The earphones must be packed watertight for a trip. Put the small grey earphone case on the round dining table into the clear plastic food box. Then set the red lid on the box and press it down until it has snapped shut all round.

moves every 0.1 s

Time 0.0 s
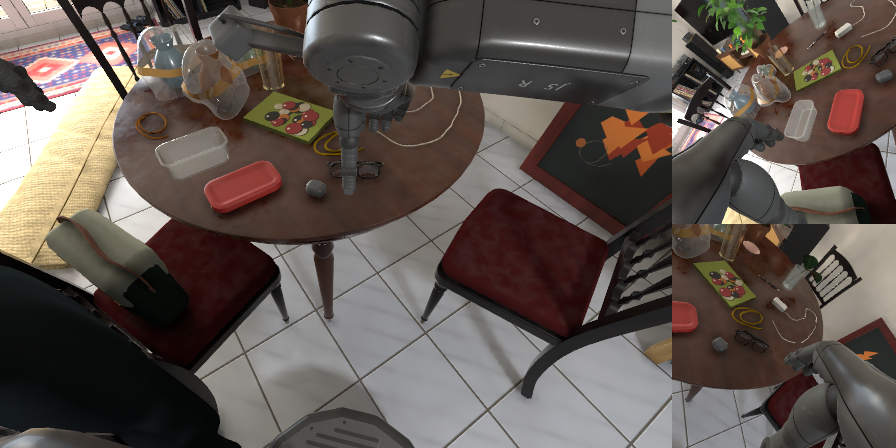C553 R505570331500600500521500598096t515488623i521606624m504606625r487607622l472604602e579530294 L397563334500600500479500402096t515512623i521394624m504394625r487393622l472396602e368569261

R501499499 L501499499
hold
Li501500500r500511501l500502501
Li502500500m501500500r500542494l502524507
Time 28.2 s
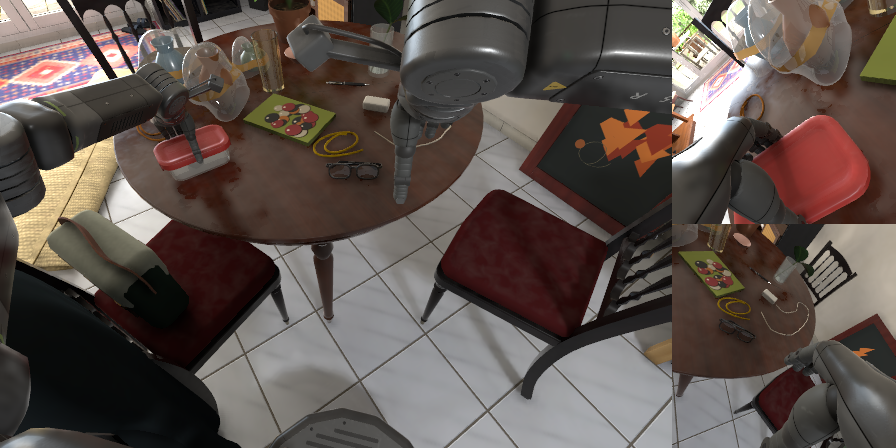C552 R520570328500600500521500598096t515488623i521606624m504606625r487607622l472604602e592528288 L410629408501600499553499415094t514511623i521402625m504401625r487401622l473407608e405558314

hold
L500505498t501485503i500507501m500504500r500501500l500499500e501498502
L500499498t500501500i500501500m500501500r500500501l500501500
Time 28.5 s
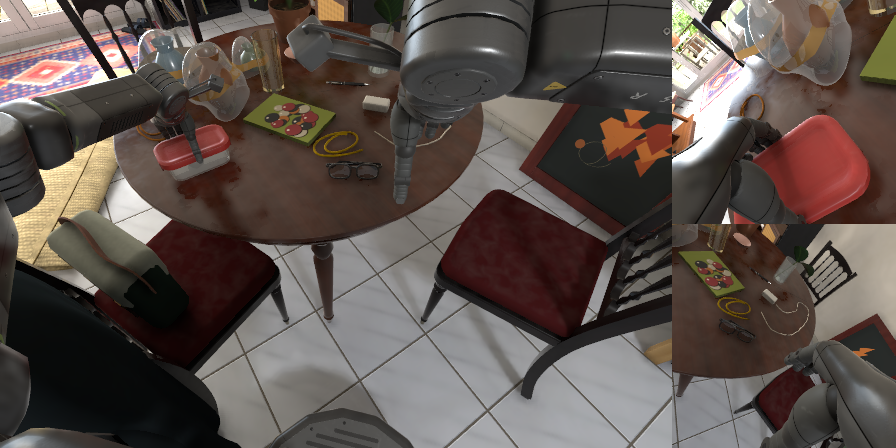C552 R520571328500600500521500598096t515488623i521606624m504606625r487607622l472604602e592528288 L410629408500600499553499415094t514510623i521401625m504401625r487401621l473407608e405558314

L500498498i500499500m500499500r500499500l500499500
L500497498t500502499i500499500m500499500r500499500l500498499
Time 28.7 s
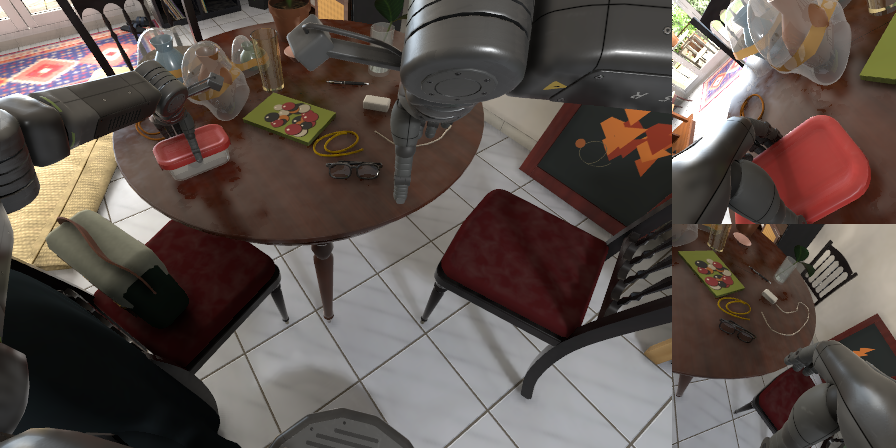C553 R520571328500600500521500598096t515488623i521606624m504606625r487607622l472604602e593527287 L410629407500600498553498415096t514514622i521400625m504400625r487400622l473408608e405557313

L501487498t500502499i500498501m500498501r500498500l500497499
L501475497t500503498i500500501m500497500r500497500
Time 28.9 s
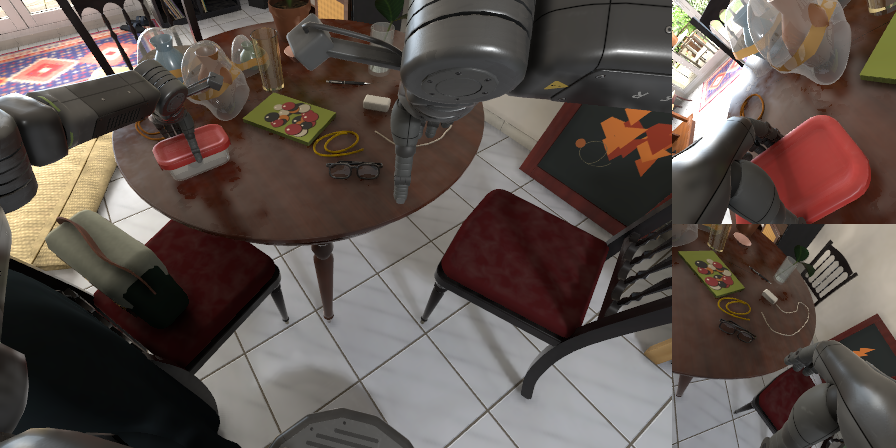C553 R520570327500600500521500598096t515488623i521606624m504606625r487607622l472604602e593527286 L410628407500600498553498415096t514514622i521399625m504399625r487399622l473405607e404556312

L501460495t500508495i500489495m500488496r500488497l500491496
L502452491t504512493i500486493m500486494r500487495l500488493
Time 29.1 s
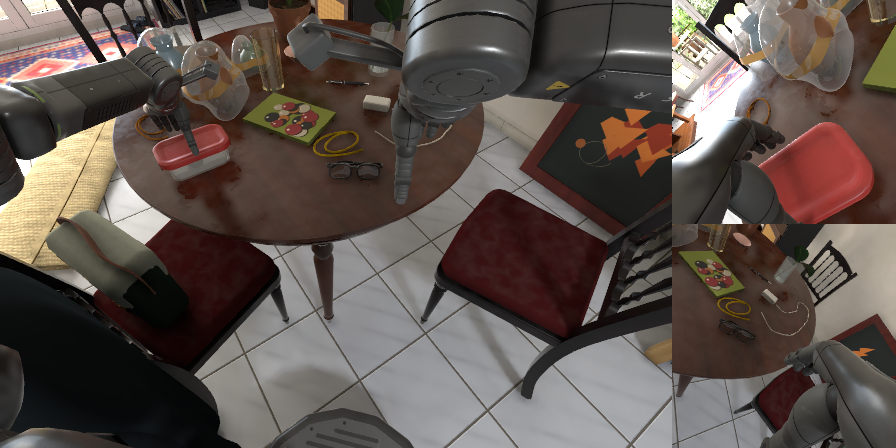C553 R520570327500600500521500598096t515488623i521606624m504606625r487607622l472604602e593527286 L410620406501600498553498415096t514517620i521398626m504395625r487395621l473403606e402553311

L504450482t499508495i500486492m500488494r500489495l500484490
L506454474t500503498i500493495m500494497r500494496e478478483
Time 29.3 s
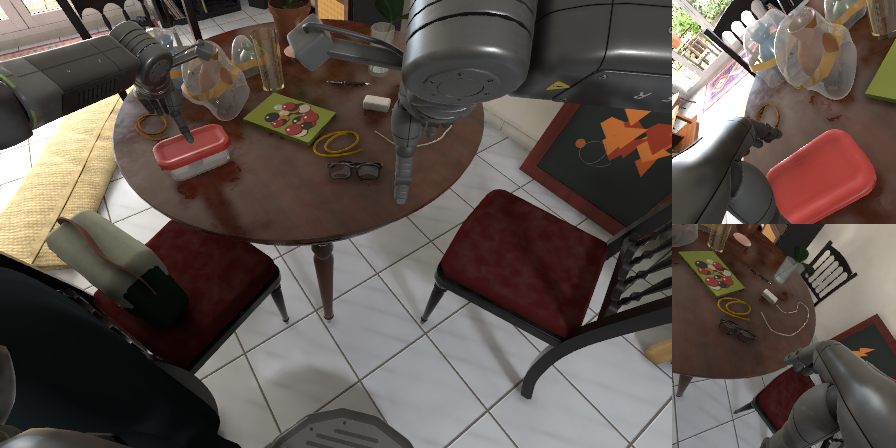C553 R520570327500600500521500598096t515488623i521606624m504606625r487607622l472604602e593527287 L411610404500600499553499415096t517525616i521388621m504386620r487386617l473395602e398548309

L505463472t501498501i500496497r500497498e480480483
L505473476l499496497
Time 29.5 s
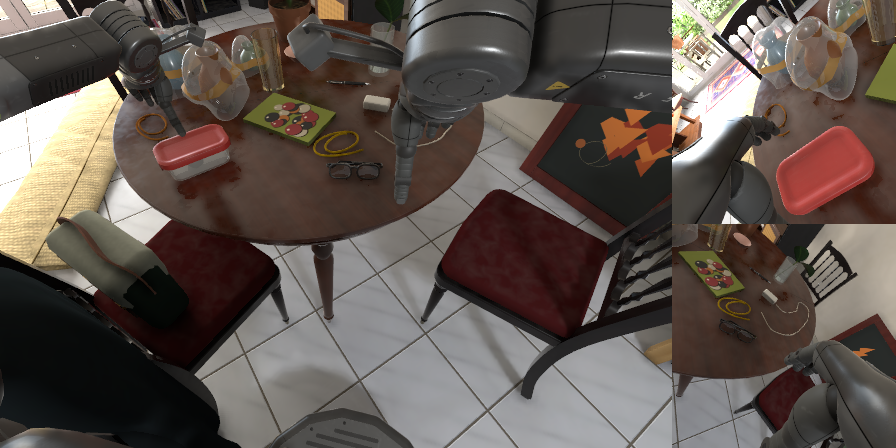C553 R520570327500600500521500598096t515488623i521606624m504606625r487607622l472604602e593527287 L412602398500600499553499415096t516524616i521386619m504384619r487384616l473388597e393544305

L503486486
L502494494t498500500
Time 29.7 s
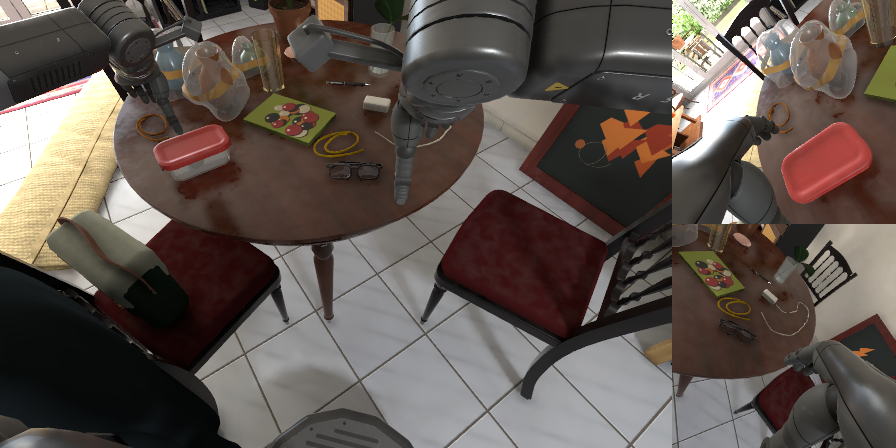C553 R520571328500600500521500598096t515488623i521606624m504606625r487607622l472604602e593528287 L413599395500600499553499415096t517523617i521384618m504383619r487383616l472386595e391543303

hold
hold
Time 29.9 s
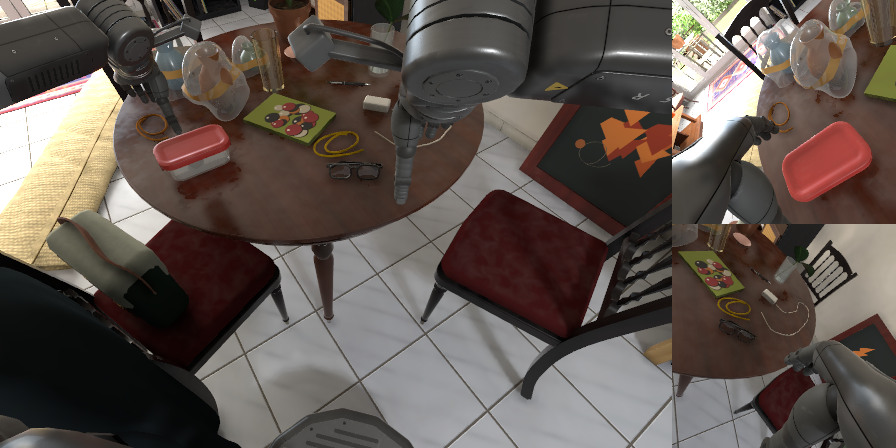C553 R520571328500600500521500598096t515488623i521606624m504606625r487607622l472604602e593528287 L413599395501600498553498415096t516523617i521383618m504383619r487383616l472386595e391543303

hold
hold
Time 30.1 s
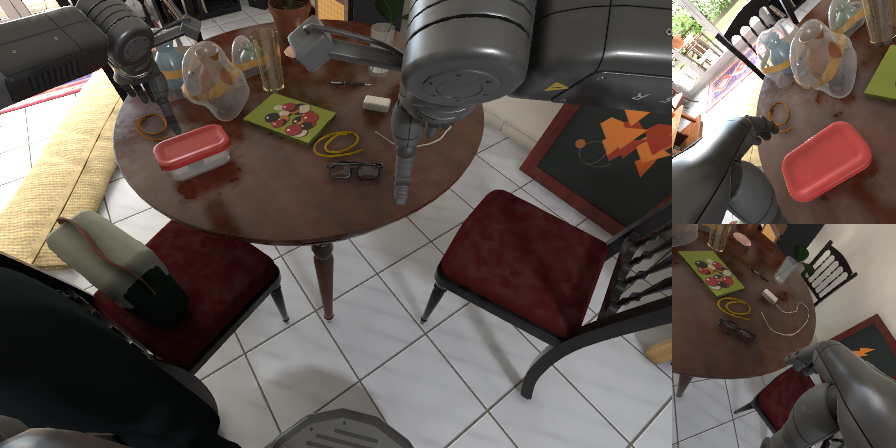C553 R520571328500600500521500598096t515488623i521606624m504606625r487607622l472604602e593528287 L413599395501600498553498415096t515523617i521383618m504383619r487383616l472386595e391543303

hold
hold
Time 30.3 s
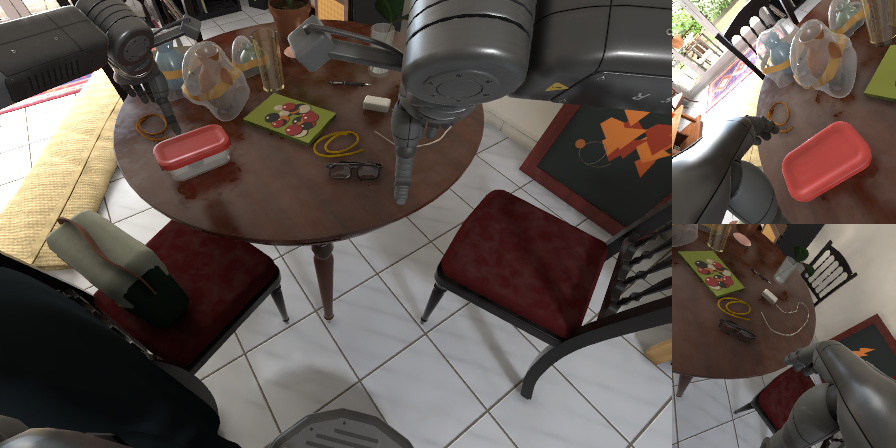C553 R520571328500600500521500598096t515488623i521606624m504606625r487607622l472604602e593528287 L413599395501600498553498415096t515523617i521383618m504383619r487383616l472386595e391543303

hold
hold
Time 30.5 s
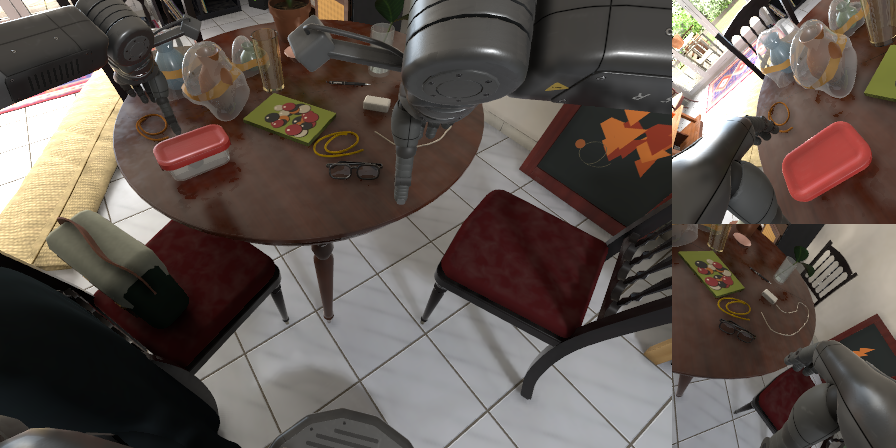C553 R520571328500600500521500598096t515488623i521606624m504606625r487607622l472604602e593528287 L413599395501600498553498415096t515523617i521383618m504383619r487383616l472386595e391543303

L501499499
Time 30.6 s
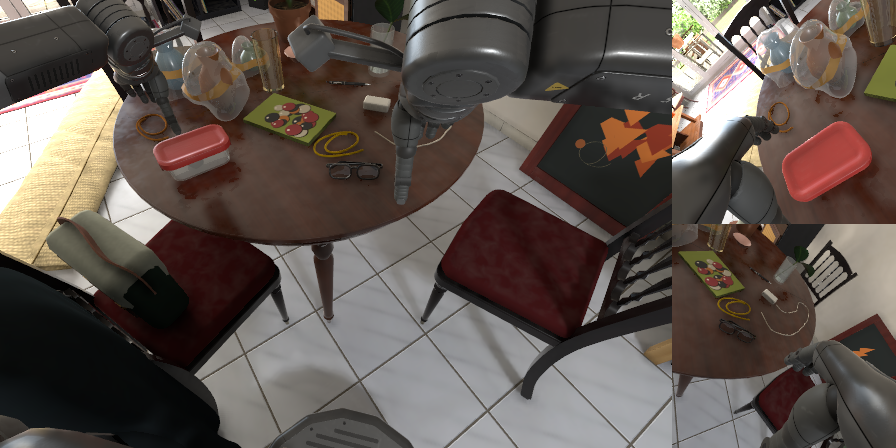C553 R520571328500600500521500598096t515488623i521606624m504606625r487607622l472604602e593528287 L413599395501600498553498415096t515523617i521383618m504383619r487383616l472386595e391543303

done
